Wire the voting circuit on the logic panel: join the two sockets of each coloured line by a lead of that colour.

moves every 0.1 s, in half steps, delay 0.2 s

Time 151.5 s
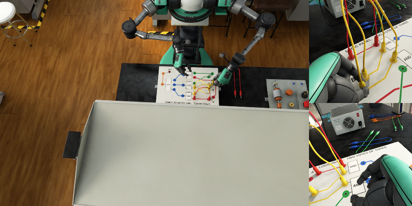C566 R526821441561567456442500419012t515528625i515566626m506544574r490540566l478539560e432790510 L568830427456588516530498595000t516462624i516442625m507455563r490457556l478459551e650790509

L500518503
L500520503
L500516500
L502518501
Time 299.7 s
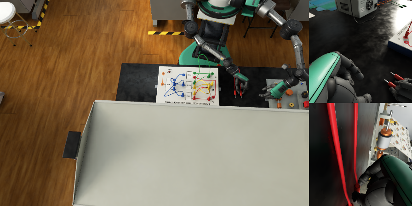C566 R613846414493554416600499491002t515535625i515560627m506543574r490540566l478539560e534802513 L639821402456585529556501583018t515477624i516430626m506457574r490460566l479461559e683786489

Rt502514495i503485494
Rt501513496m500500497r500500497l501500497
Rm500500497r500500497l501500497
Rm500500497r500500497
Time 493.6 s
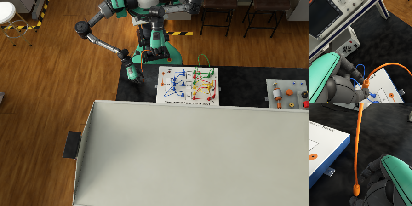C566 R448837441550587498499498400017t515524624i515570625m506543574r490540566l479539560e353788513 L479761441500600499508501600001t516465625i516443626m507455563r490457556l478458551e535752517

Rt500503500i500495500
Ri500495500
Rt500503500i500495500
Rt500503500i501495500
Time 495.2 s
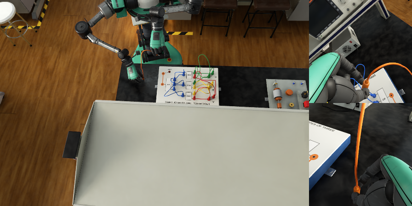C566 R449837441550587498499498400001t515533624i516555625m506543569r491540561l480539555e354788512 L479761441499600499507501600001t516465625i516443626m507455563r490457556l478458551e535752517

R502468501m500500497r500501497l500500498 L531592522497482536500
R503466500502498494500 L535610527497480543500t500491497e607588536
R504466498503496487500m500500497r500501498l500501498 L538618530497478546500
R504470495502494481500 L536622531497478546500t501489496i502510496
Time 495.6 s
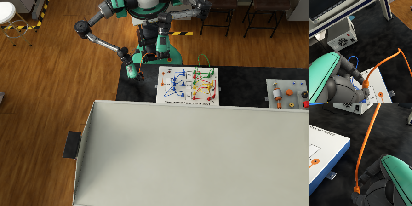C566 R449832441550587498499499400001t515533624i516555625m507544566r490540558l479539553e353787512 L483777444479598495496504600001t516465625i516443626m507455563r490457556l478458551e549764519

R507474495502494478500 L535622530497478546500t501488496i502512496
R507478495501494476500m500501499r499501499l500501499 L533618529497478546500t501486495i502513495m500500499
R507480495501494476500 L532614528497478543500t501488496i502512496e555570579
R505482497502494478500 L514600521498484532500t500493498i501507498
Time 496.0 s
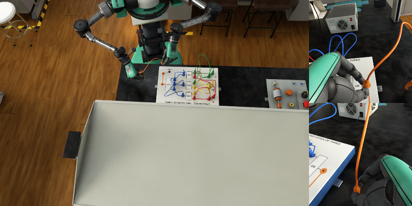C566 R450825440561579502503500400001t515533624i516555625m507544563r490541557l479540552e352786514 L489802450450585486479503598000t515464624i516443625m507455563r490457556l478458551e569784531

R505482497502494481500r500502499l500501500 L497586510500490520500t501493498
R502486497501496486500 L484566500500496510500t501492497i501509497m500500501
R502492497500498490500 L481550495t501493498i501508498
L485526496
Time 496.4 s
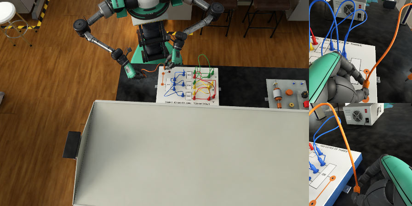C566 R452821439572569506508500400002t515533624i516555625m507545563r490543556l478542551e351787516 L491821453435573479468499595000t515464624i516442626m507455563r490457556l478458551e577796543

hold
R499498502501500498500 L500500500
hold
R500500500
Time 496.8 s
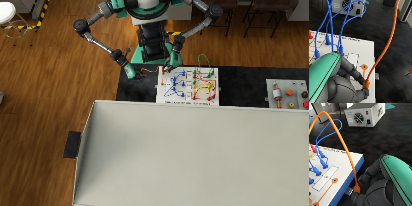C566 R452820439574567506508500400002t515533624i516555625m507545563r490543556l478542551e351787516 L488826453435573479468499595000t515465624i516443626m507455563r490457556l478458551e575800543

hold
hold
L500500500497500498500
L499502502494500495500
L500506503494500495500
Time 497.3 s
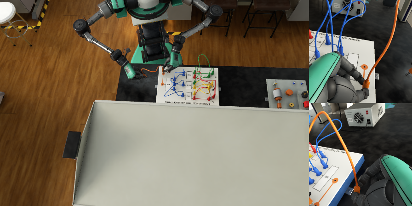C566 R452820439575566506508500400002t515533624i516555625m507545563r490543556l478542551e351787516 L489826453435573479468499595000t515465624i516443626m507455563r490457556l478458551e575800543

L500506503492500497500
L502506501
L500506500498500499500
L500506500
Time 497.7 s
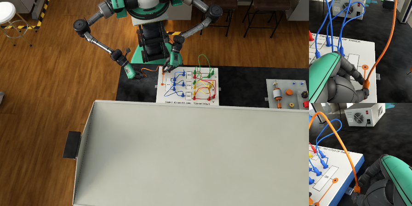C566 R452820439575566506508500400002t515533624i516555625m507545563r490543556l478542551e351787516 L489827453437574476468504595000t515465624i516443626m507455563r490457556l478458551e575801543

L500506500
L500506500
L500506500
L499504502
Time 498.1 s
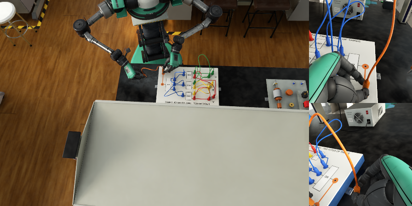C566 R452820439575566506508500400002t515533624i516555625m507545563r490543556l478542551e351787516 L489829453437574475469505595000t515465624i516443626m507455563r490457556l478458551e575802543

L500504500
L500506500
L500506500
L500506500t500490497i501509496
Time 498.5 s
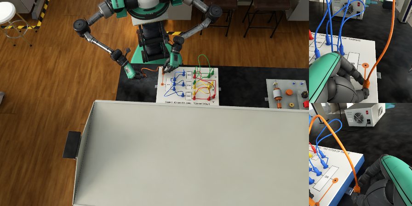C566 R452820439575566506508500400002t515533624i516555625m507545563r490543556l478542551e351787516 L489830453437574475468505595000t515465624i516443626m507455563r490457556l478458551e575802544

Lt500489497i502511496
Lt500487496i502513495m500500499
Lt500486495i502514495
Lt500484495i503516494
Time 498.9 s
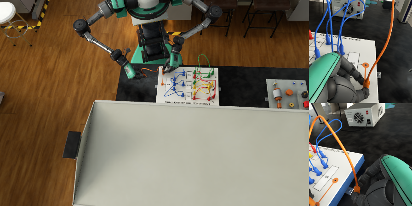C566 R452820439575566506508500400002t515533624i516555625m507545563r490543556l478542551e351787516 L489830453437574475469505595000t516464624i516443625m507455564r490457556l478458551e575803544

Rt503516495i502485494 Lt500482494i503518493
L500506500
L500508500t500483493
L500510500
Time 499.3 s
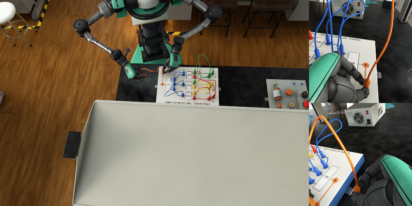C566 R452820439575566506508500400002t515533624i516555625m507545563r490543556l478542551e351787516 L489830453437574475469505595000t516463624i516443625m507455563r490457556l478458551e575803544

L500506500t502486494i503513494e501496498
L499504502t500505502i499495502m500500503r500501502l500501502
Lt499501502i499500502m499501512r500503510l501503508
L500500500l501502508
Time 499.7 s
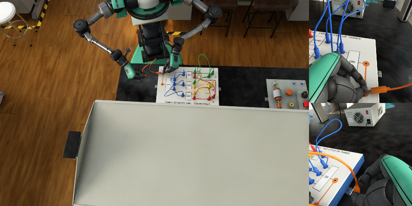C566 R452821439575566506508500400002t516533624i516555625m507545563r490543556l478542551e351787516 L489832453437574475469505595000t515458622i517449624m507455563r490457556l478458551e575803544

Lt500496501i500503500
L500498500t501494498i501507498m500500501r500500501
L499498502t502486495i503515495m500500497r500500497l500499498
Lt501489496i502512496l501500497
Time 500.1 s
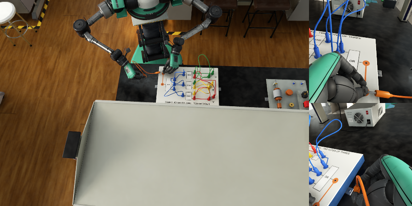C566 R452820439575566506508500400002t516533624i516555625m507545563r490543556l478542551e351787516 L489832453437574475469505595000t515460625i516447626m506457574r490460566l479461559e575803544

Lt500495498i500506498m500500497r500500497l501500497
Lt500496499i500504499m501500497r500500498
Lt501499499i500500499m501500499r500500499
L500498500t500506500i499492501m500500502r500500502l500500502
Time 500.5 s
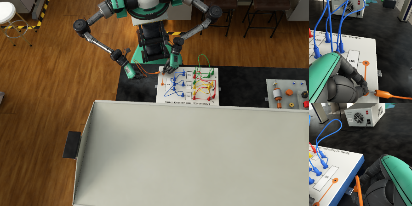C566 R452820439575566506508500400002t516533624i516555625m507545563r490543556l478542551e351787516 L488832453437574475468505595000t515459624i517449626m506457571r490460563l479461557e575803544

Lt500511500i498487500m500500505
Lt500511500i498488500r500500502
Lm500500502r500500502l500500502
Lr500500502
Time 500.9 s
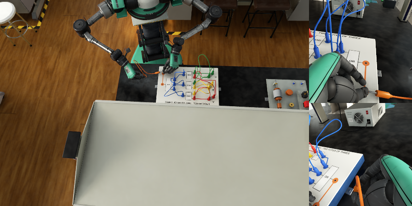C566 R452820439575566506508500400002t516533624i516555625m507545563r490543556l478542551e351787516 L488832453437574475469505595000t515464624i516442626m506457572r490460564l479461558e575803544

Rt501516495
hold
L500496500501500496500
L497492500503500492500t500499500
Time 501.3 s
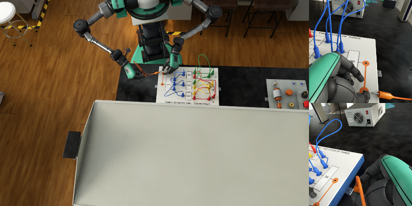C566 R452820439575566506508500400002t516533624i516555625m507545563r490543556l478542551e351787516 L488832453437574475469505595010t515471624i515435626m506457574r490460566l479461559e575803544

L494480501503500490500
L493468499504500488500t500498500i500502500
L494470498506500487500t500495500i500505500
L496480499506500487500
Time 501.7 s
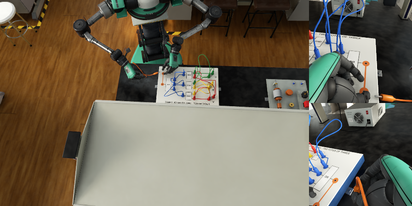C566 R452820439575566506508500400002t515533624i516555625m507545563r490543556l478542551e351787516 L488830453441577476469505595010t515471624i515435626m506457574r490460566l479461559e574801542

L497492500t500496500i501505500
Lt500496500i501505500
Lt500496500i501505500
Lt500496500i500505500
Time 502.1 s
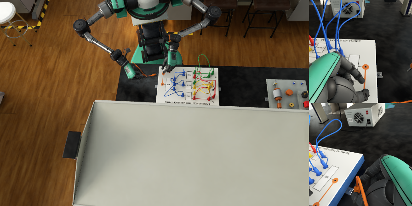C566 R452820439575566506508500400002t515533624i516555625m507545563r490543556l478542551e351787516 L487826452447582479469504595003t515466624i516440626m506457574r490460566l479461559e572798538

Lt500496500i500505500
L500502500t500496500i500505499
L500508500t500496500
L500512500t500497499i501505499
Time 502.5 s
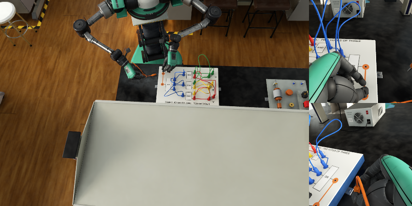C566 R452820439575566506508500400002t515533624i516555625m507545563r490543556l478542551e351787516 L487826452447582479469504595000t515461624i516446626m506457574r490460566l479461559e572798538

L500512500t500496498i501506498m500500498r500500498l500500498
L502512501m500500497r500500497
L500512503m500500497r500500497l501500497
L500512503m500500497r500500497
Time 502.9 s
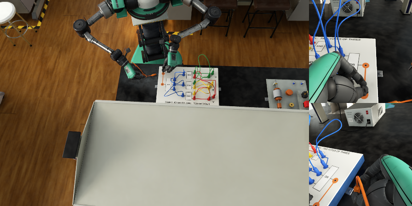C566 R452820439575566506508500400002t515533624i516555625m507545563r490543556l478542551e351787516 L487828452447582479469504595000t515460624i517448626m506457574r490460566l479461559e572799538

L500512500m500500497r500499498l500499498
L500514500r500499498
L502514501
L502512501
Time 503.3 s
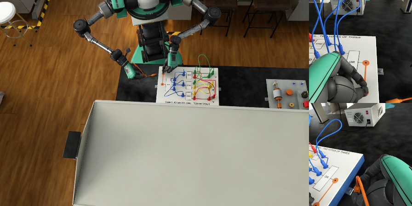C566 R452820439575566506508500400002t515533624i516555625m507545563r490543556l478542551e351787516 L488831453447582479469504595000t515460624i517449625m506457570r490460562l479460556e572800539

L502508501i501504499
hold
hold
L500498500
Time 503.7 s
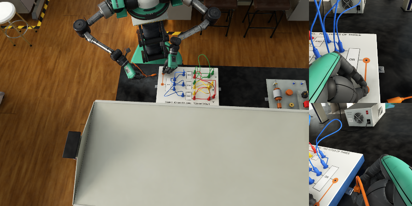C566 R452820439575566506508500400002t515533624i516555625m507545563r490543556l478542551e351787516 L488834453447582479469504595000t515460624i517449625m506457568r490459561l478460555e572801539

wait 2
Lt500497499
Lt500500499i500500499m500500501r500500501
Lt500507500i499491501m500500503r500500502l500500502
Lt500511500i498485500m500500505r500499503
Lt500511500i498486500m500500505r500499503
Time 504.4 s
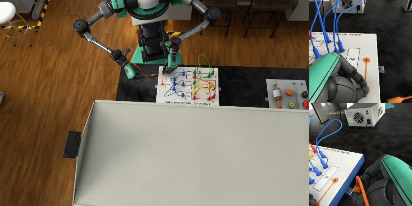C566 R452820439575566506508500400002t515533624i516555625m507545563r490543556l478542551e351787516 L488834453447582479469504595000t515461624i517449625m506457569r490459561l478460555e572801539

Lm500500502r500500502l500500502
Lt500503500m500500501
Lr500501501
R500496500 Lr500501501l501501501
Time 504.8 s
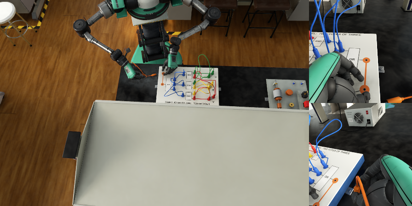C566 R452820439575566506508500400002t515533624i516555625m507545563r490543556l478542551e351787516 L488834453447582479469504595012t515472624i515434625m506457574r490459565l478460558e572801539

R500486500 L503496502
R500474500 L508492503t500499500
R497462500500500503500 L513488506e511486509
R493452502499502507500 L518486506
R484436500499502514500 L519482508
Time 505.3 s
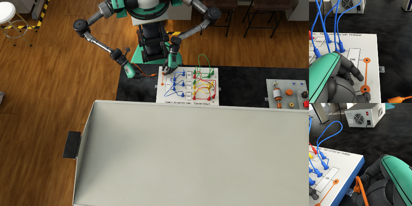C566 R452818439575566506508500400002t515533624i516555625m507545563r490543556l478542551e351787516 L488833453447582479469504595013t515473624i515434625m507457574r490460566l479461559e573801540

R477426500500504523500 L517482511501496498500t500504500i500496500
R471412498501506531500 L500488510501492498500i500495500
R468404498502506537500 L478496505501488498500
R466396498500506538500 L462502500503484500500
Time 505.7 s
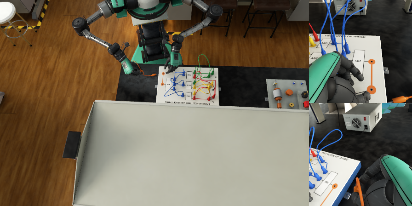C566 R449806439568573505506501400002t515533624i516555625m507545563r490543556l478542551e351783515 L492830455448582479468504595013t515473624i515433625m507457574r490460566l479461559e575798542

R466396498500506538500e530442475 L453506501504480498500
R466396498500508538500 L449508500502480497500
R467394500499508540500 L448506502501480498500
R467396500499506540500 L450508502503480500500e448510454
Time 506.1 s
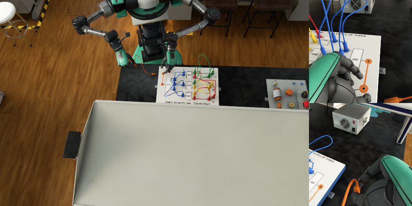C566 R441786438547588502501502400002t515533624i516555625m507545563r490543556l478542551e355773511 L486830455451583475458503591018t515476624i515429625m507457574r490460566l479461559e570800536

R468398498500506538500 L452506503503480500500
R467402497500508538500 L456504501502482497500
R468412498500508536500e552434492 L462502500501484498500
R477458500499504527500 L469504501501488498500
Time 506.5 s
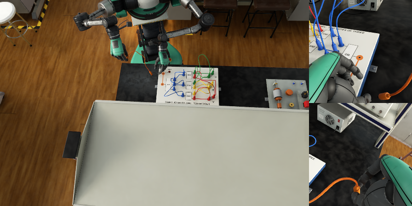C566 R433765438521598501495502400002t515533624i516555625m507545563r490543556l478542551e365760506 L475832455455584469445501583019t515476624i515429625m507457574r490460566l479461559e559803527

R487510500499502517500 L475504503501490498500
R494538498 L479502501501492498500
R497536498 L484502500500494500500
R500522500t501516494 L493500499
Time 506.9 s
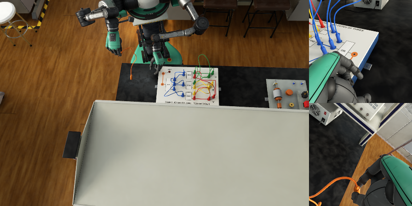C566 R427756438502600500491501400002t515533624i516555625m507545563r490543556l478542551e371753505 L469832455459585466437501578019t515476624i515429625m507457574r490460566l479461559e550804521

hold
hold
hold
hold
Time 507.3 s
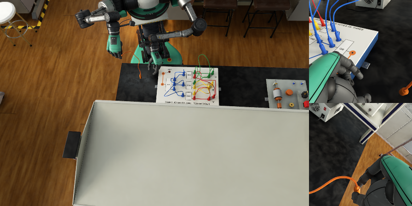C566 R427761438501600500491500400002t515534624i516555625m507545563r490543556l478542551e369755505 L467833455460585465435501576019t515476624i515429625m507457574r490460566l479461559e548805520

hold
L499500502
hold
hold
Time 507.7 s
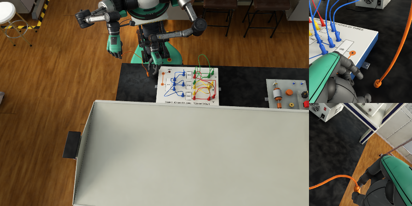C566 R427761438501600500491500400002t515534623i516555625m507545563r490543556l478542551e369755505 L467833455460585465435501576019t515476624i515429625m507457574r490460566l479461559e548805520

hold
hold
hold
hold
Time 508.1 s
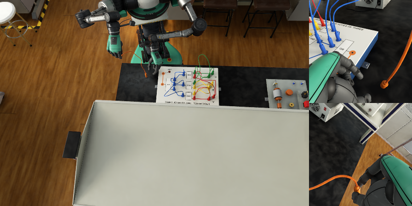C566 R427761438501600500491500400002t515534623i516555625m507545563r490543556l478542551e369755505 L467833455460585465435501576019t515476624i515429625m507457574r490460566l479461559e548805520

hold
hold
hold
hold
